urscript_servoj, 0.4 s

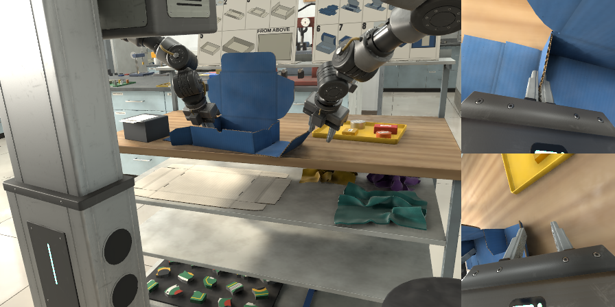R joints 58 51 -98 105 -16 -33 -54, 533 -247 53, 55 31 -78, -7 -91 -41, 48. L joints 71 20 -117 95 -44 -48 -27, 538 136 18, 50 -2 -86, -5 -100 0, 2. Torso joints 836. Base. Camera -507 -583 331, 81 50 -29, 51 -86 -5
servoj([1.0047, 0.8884, -1.7186, 1.8343, -0.2801, -0.5795, -0.9396]) # right
rq_move(143) # right
servoj([1.2477, 0.3409, -2.0351, 1.6533, -0.7745, -0.8339, -0.4712]) # left
rq_move(250) # left
set_torso([0.836])
set_base([0.000, 0.000, 0.0000])

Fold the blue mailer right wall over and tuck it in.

servoj([0.9298, 0.8750, -1.6926, 1.6851, -0.1127, -0.1348, -0.8984]) # right
rq_move(138) # right
servoj([1.2378, 0.3364, -2.0435, 1.6429, -0.7549, -0.8315, -0.4858]) # left
rq_move(255) # left
set_torso([0.834])
set_base([0.000, 0.000, 0.0018])
